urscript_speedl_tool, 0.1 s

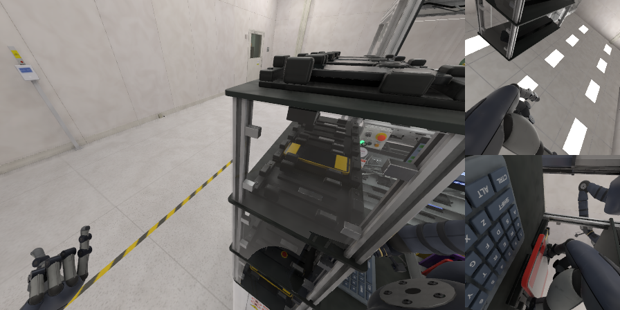R 344 620 266, -60 60 52, -66 -1 -75, 44, tips 15 13 125, 16 98 125, 6 45 62, -10 43 56, -22 42 51. L -351 329 160, -39 -55 74, -90 39 -19, 72, tips 15 12 123, 15 -106 123, 6 -44 74, -10 -41 66, -22 -39 59. Base. Head -20 34. Camera 680, 0 57 82, 100 0 0

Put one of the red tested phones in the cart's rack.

speedl(in_tool([-0.106, 0.033, 0.166, 0.00, 0.00, 0.00]), a=5) # right
rq_move(179) # right
set_thumb([0.000, 0.000, 0.000]) # right
set_index([0.000, 0.000, 0.000]) # right
set_middle([0.000, 0.000, 0.000]) # right
set_ring([0.000, 0.000, 0.000]) # right
set_little([0.000, 0.000, 0.000]) # right
speedl(in_tool([0.000, 0.000, 0.000, 0.00, 0.00, 0.00]), a=5) # left
rq_move(65) # left
set_thumb([0.000, 0.000, 0.000]) # left
set_index([0.000, 0.000, 0.000]) # left
set_middle([0.000, 0.000, 0.000]) # left
set_ring([0.000, 0.000, 0.000]) # left
set_little([0.000, 0.000, 0.000]) # left
set_base([0.000, 0.000, 0.00])
set_head([0.00, 0.00])
